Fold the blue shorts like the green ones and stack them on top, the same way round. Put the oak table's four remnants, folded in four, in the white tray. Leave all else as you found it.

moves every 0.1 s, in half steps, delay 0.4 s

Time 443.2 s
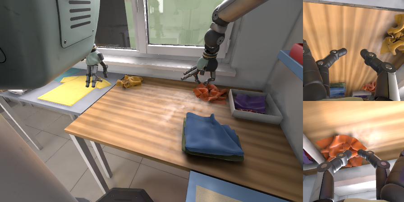C535 R563587414502598520411493544011t500487645i523603629m500516647r477604628e582476339 L429578427512599503536493593029t500524645i523402633m500478647r477397629e359470402

R494524508499466496500
R496524510499468496500e485504530
R499526510499468499500e483506531
R500526508499468499500e483510531
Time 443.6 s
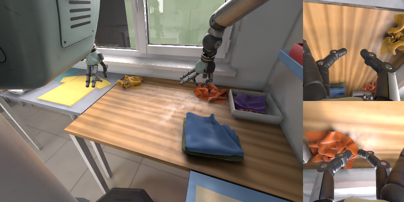C535 R562592416499598519402495521011t500487645i523603629m500516647r477604628e580477343 L429578427512599503536493593029t500524645i523402633m500478647r477397629e359470402

R503532506499468501500
R503538506499468504500
R503542506500468506500
R501542507500468506500
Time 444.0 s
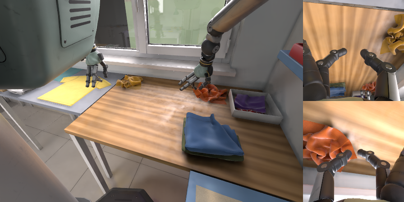C535 R561598419497598517400497495011t500487645i523603629m500516647r477604628e577479349 L429578427512599503536493593029t500524645i523402633m500478647r477397629e359470402

R501534504499476504500
R500524503500484503500
R500518500500492503500
R501514499
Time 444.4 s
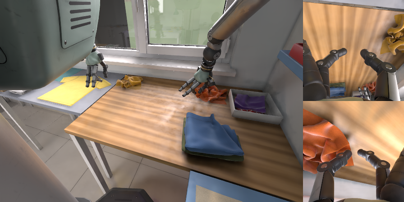C535 R562607421490598515404495471011t500487645i523603629m500516647r477604628e573483354 L429578427512599503536493593029t500524645i523402633m500478647r477397629e359470402

R501508499
Rt500498501
Rt500496501
Rt500494502
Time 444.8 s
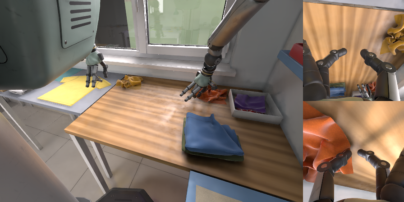C535 R563614421485598512409491459011t500487645i523603629m500516647r477604628e570487358 L429578427512599503536493593029t500524645i523402633m500478647r477397629e359470402

Rt500493503
R500502497t500491503
R497504497t500490504
R489504497500498500500
R476504496499496499500t500490504
R460504497500492500500
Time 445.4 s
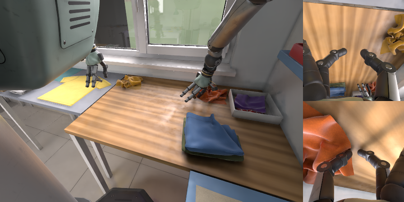C535 R563614421485598512409491459010t500488644i523603629m500516647r477604628e569488359 L429578427512599503536493593029t500524645i523402633m500478647r477397629e359470402

R445506499499488501500t500497501
R439508496499488501500t500504499
R435510494499488501500t500512496
R438508492499488501500t500518494e483500520
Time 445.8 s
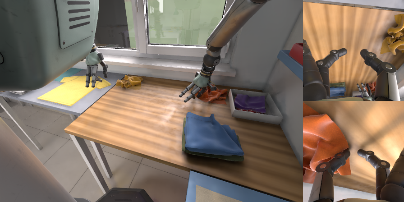C535 R560614421486598512410493457016t500482647i523603629m500516647r477604628e569487359 L429578427512599503536493593029t500524645i523402633m500478647r477397629e359470402

R439506490497488503500t500520492
R442502493499490501500t500516494
R442498496499490501500t500504499
R443498494500488500500t500492504m500503501
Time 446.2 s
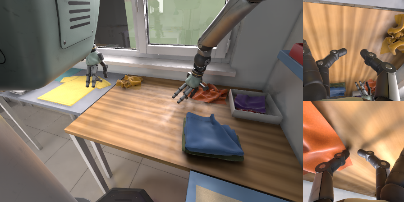C535 R549614421486598511414493449014t500485645i523603629m500516647r477604628e568487361 L429578427512599503536493593029t500524645i523402633m500478647r477397629e359470402

R443498494500488500500t500488505m500504501
R446498494499490499500t500489504
R445498496499490499500t500490503
R443500494500488500500t500488503m500499500
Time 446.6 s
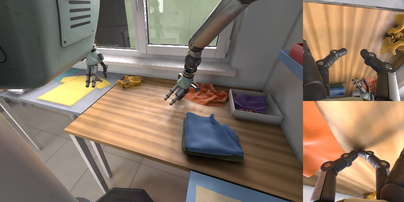C535 R536615420484598509419492442000t500500640i523603629m500515646r477604628e565487364 L429578427512599503536493593029t500524645i523402633m500478647r477397629e359470402

R445502496500488500500t500487503
R443502494500490500500t500488503
R443504494499490501500t500493502e470504527
R442506493497490500500t500501501m500499500
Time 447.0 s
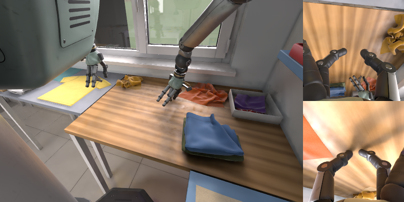C535 R525614420484598507424492436013t500488644i523603629m500519647r477604628e562487368 L429578427512599503536493593029t500524645i523402633m500478647r477397629e359470402

R442506493497488500500t500511500
R441506492499488501500t500519497
R441506492499490501500t500521495
R445504490499490501500t500521493
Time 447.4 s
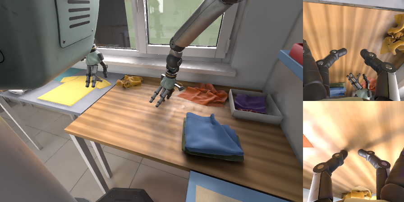C535 R514614419484599506429493430022t500478647i523603629m500517647r477604628e558487372 L429578427512599503536493593029t500524645i523402633m500478647r477397629e359470402

R445502493499490501500t500512494
R445498496500490500500t500497499
R446498494500490500500t500488503
R445498493500488500500t500487504
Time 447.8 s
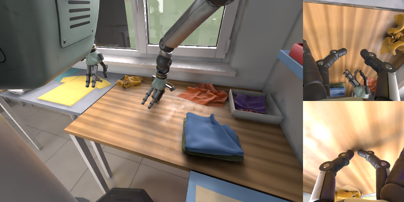C535 R502614418484599504435492425004t500495644i523603629m500516647r477604628e552489377 L429578427512599503536493593029t500524645i523402633m500478647r477397629e359470402

R448498493499488499500t500490503
R449498494499490499500t500493502e458502523
R446500494500490500500t500491503e455504523
R446500494500490500500t500490503
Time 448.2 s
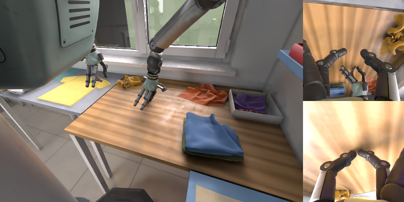C535 R490614417483599502441492420004t500495642i523603629m500516647r477604628e546490381 L429578427512599503536493593029t500524645i523402633m500478647r477397629e359470402

R448500493500490500500t500490503
R455502494500492500500t500492502
R469504494500494500500t500497501
R483504494t500503500
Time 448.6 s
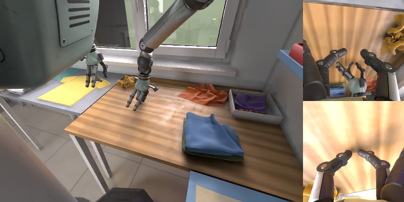C535 R479614416484599500447492415012t500487645i523603629m500516647r477604628e538491385 L429578427512599503536493593029t500524645i523402633m500478647r477397629e359470402

R493504496t500509498
Rt500514497
Rt500516495
Rt500514495
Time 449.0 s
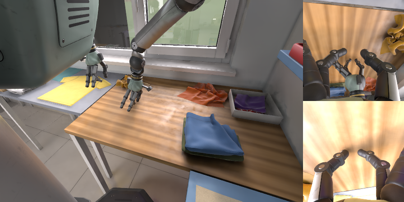C535 R470614415484599500452492413018t500481646i523603629m500516647r477604628e531492388 L429578427513599503536493593029t500524645i523402633m500478647r477397629e359470402

R504490499t500504498
R507480501t500494502
R513472501t500490503
R521468501t500491503
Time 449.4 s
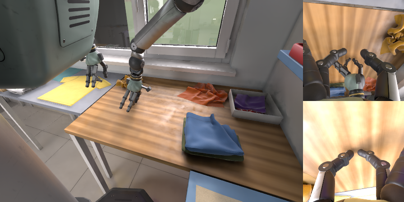C535 R470614415484599500452492413005t500494643i523603629m500516647r477604628e531492388 L429578427513599503536493593029t500524645i523402633m500478647r477397629e359470402

R533468504501504499500
R545474506503506497500
R562478508506508497500
R576478511506508497500e544476482
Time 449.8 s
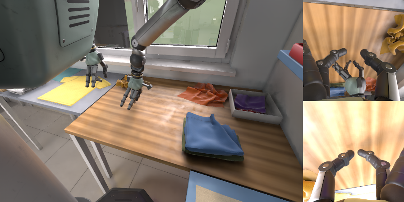C535 R472610416484599500452492413007t500491644i523603629m500516647r477604628e533490387 L429578427513599503536493593029t500524645i523402633m500478647r477397629e359470402

R588480511504508496500e549472476
R593482514504506496500e552476470
R596486514504506499500e555494462
R593488514504508499500e551500460
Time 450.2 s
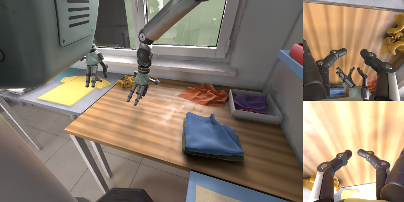C535 R484605418486599503448495415011t500488645i523603629m500516647r477604628e541485385 L429578427513599503536493593029t500524645i523402633m500478647r477397629e359470402

R592492515504508496500e541502465
R582496514504506496500e530500473
R574498514e520494483
R569502515e514498486
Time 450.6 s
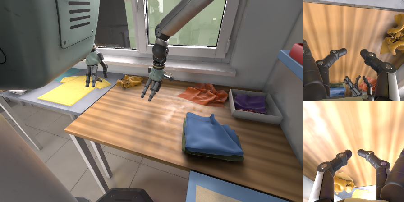C535 R504601421488599507443499418011t500488645i523603629m500516647r477604628e553481378 L429578427513599503536493593029t500524645i523402633m500478647r477397629e359470402

R565506514500500500500e508506491
R565508514e504508496
R564512513e500508500
R559512514
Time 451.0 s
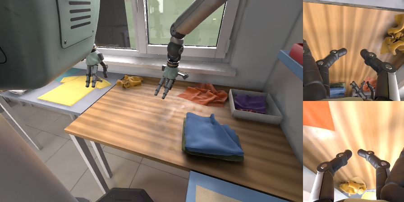C535 R522601425490599510441502420011t500488645i523603629m500516647r477604628e561480371 L429578427512599503536493593029t500524645i523402633m500478647r477397629e359470402

R545512511
R531510508
R514504503
R504500499
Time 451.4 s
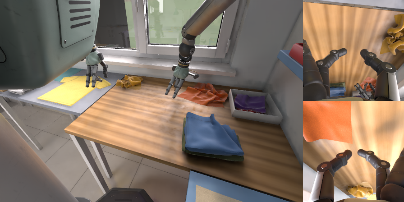C535 R537604428490599510441502420011t500488645i523603629m500516647r477604628e563480368 L429578427512599503536493593029t500524645i523402633m500478647r477397629e359470402

hold
hold
R503508503500502500500
R510520507499504501500
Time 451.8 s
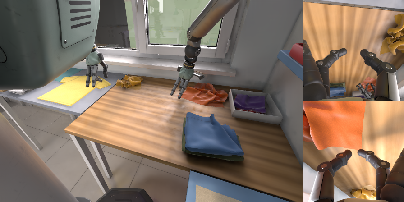C535 R543606430490599510441502420011t500488645i523603629m500516647r477604628e563482368 L429578427512599503536493593029t500524645i523402633m500478647r477397629e359470402

R513528510497504503500
R513530510497504503500
R507526504
R501520499
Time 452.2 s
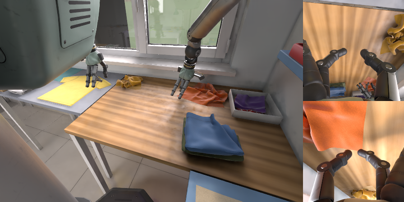C535 R543608431490599510440502420011t500488645i523603629m500516647r477604628e563483369 L429578427512599503536493593029t500524645i523402633m500478647r477397629e359470402

R499510499
R499504499
Rt500498500
R499504496t500497501
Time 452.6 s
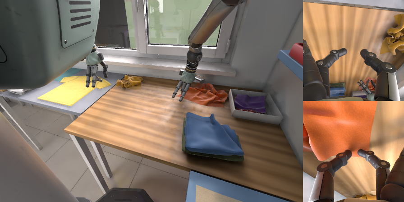C535 R546614432488599508438499421011t500488645i523603629m500516647r477604628e559488371 L429578427512599503536493593029t500524645i523402633m500478647r477397629e359470402

Rt500496501m500500499
hold
R497504497t500495502
R487502496
R475502497500498500500t500494503m500500501
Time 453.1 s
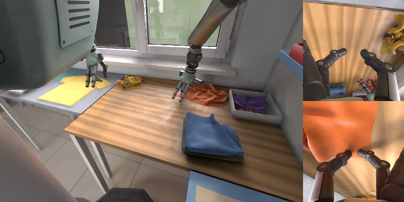C535 R546615432489599508438499422011t500488644i523603629m500516646r477604628e558489371 L429578427512599503536493593029t500524645i523402633m500478647r477397629e359470402

R458504497
R445504496500496500500t500498502
R438506494t500501501
R438506494499496501500t500505500
R439506493497496503500t500508498
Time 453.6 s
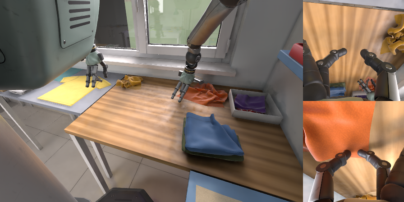C535 R544615432489599509438500421013t500485645i523603629m500516646r477604628e558489372 L429578427512599503536493593029t500524645i523402633m500478647r477397629e359470402

R441506492497496500500t500509496
R439506490497496500500t500508495
R441504492499496501500t500505496e473504518
R442502493499496501500t500499498m500504501
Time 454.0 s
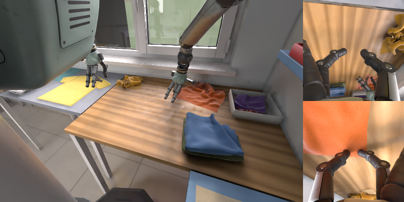C535 R533614433489599509440501420014t500484647i523603629m500516647r477604628e556489373 L429578427512599503536493593029t500524645i523402633m500478647r477397629e359470402

R443500494500496500500t500495502m500508503
R442500493500496500500t500494503m500510503
R445500493500496500500m500512504
R442502490500496500500m500512504
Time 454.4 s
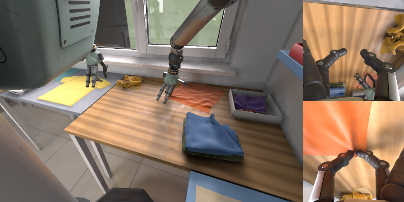C535 R521615432489599508442500419002t500493642i523603629m500513645r477604628e552490377 L429578427512599503536493593029t500524645i523402633m500478647r477397629e359470402

R443502492500496500500
R441502492500496500500t500499501
R443504492500496500500m500508503
R442504490500496500500m500506502
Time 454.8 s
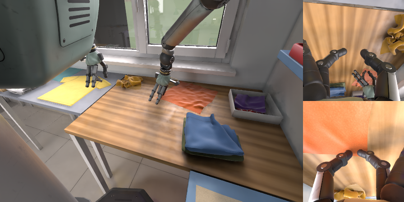C535 R508615431488599507444499417011t500488644i523603629m500517646r477604628e546491380 L429578427512599503536493593029t500524645i523402633m500478647r477397629e359470402

R442504490500496500500m500505502
R442504490500496500500m500503502e463506517
R443504489500496500500m500502501
R443502489500496500500m500501501
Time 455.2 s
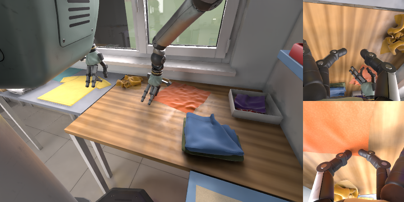C535 R498614430488599507446499416013t500487645i523603629m500518647r477604628e542492382 L429578427512599503536493593029t500524645i523402633m500478647r477397629e359470402

R443502489501496501500
R443502489500496500500
R445502487500496500500m500502500
R443502489500494500500
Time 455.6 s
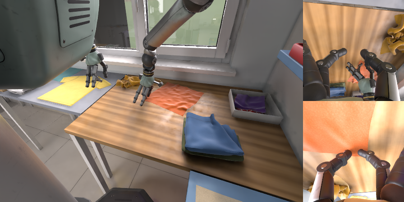C535 R486614429488599506449499414011t500487645i523603629m500517647r477604628e536492385 L429578427512599503536493593029t500524645i523402633m500478647r477397629e359470402

R446502489
R455502489500496500500t500499500
R469502492m500501499
R483502494t500498500m500500499
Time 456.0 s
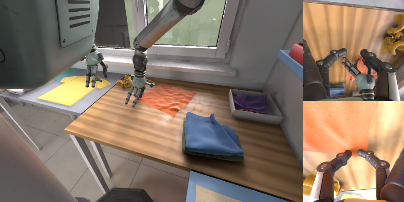C535 R474614427488599506451499413011t500487645i523603629m500516647r477604628e529494388 L429578427512599503536493593029t500524645i523402633m500478647r477397629e359470402

Rt500498501m500499500
hold
Rt500498502
R500500497t500494500i500499500m500500501r500499501 Lt500501500m500498500
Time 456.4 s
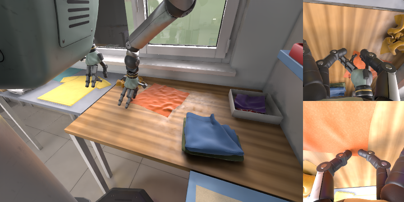C535 R465614426487599506454499411012t500487645i523603629m500517646r477604628e524496389 L429578427513599503536493593029t500524645i523402633m500478647r477397629e359470402

R501492496t500489500m500504500 L501500499
R504484496t500485500i500501499m500507500 L503502500m500499500
R510474493t500490500i500502498 L508506500500502500500
R517468486501502499500t500496500e523474500 L514508500
R532468476500506497500i500504497 L521514499499506501500
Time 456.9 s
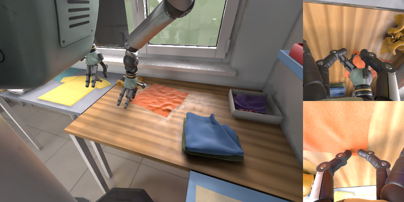C535 R464614425487599506454499411013t500486645i523603629m500517647r477603628e523496389 L429578427513599503536493593029t500524645i523402633m500478647r477397629e359470402

R548472466500510497500 L528518500497508500500
R566478453499512499500i500503497 L537524500497508500500
R578480448499512499500i500501499 L541528499497508500500
R582484443500512497500 L544530496497508500500
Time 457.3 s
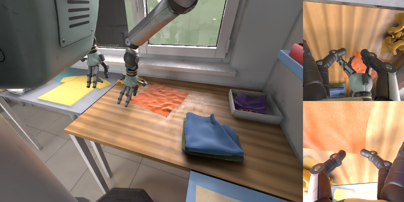C535 R466610424488599506453500412031t500474645i523600632m500523647r477603629e527492389 L430580428513599502536493593031t500525645i523402633m500477647r477397629e361471403

R576490443500510497500e565484463 L542530494497508500500
R571496446 L542534494499508499500
R564498453499502499500 L541534496499506499500
R558502453 L541536493497506500500
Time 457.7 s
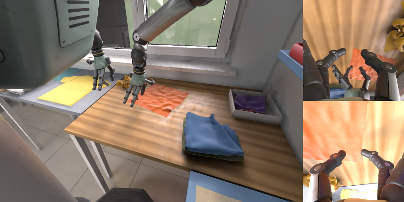C535 R480604415490599507446500416032t500474645i523603629m500523647r477603629e541488384 L438585428512599499542496591031t500525645i523402633m500477647r477397629e370475404

R559504452 L542538491497506500500
R558508450 L544540490500506500500
R554508455 L544540490500506500500
R544510462 L537532491499504499500
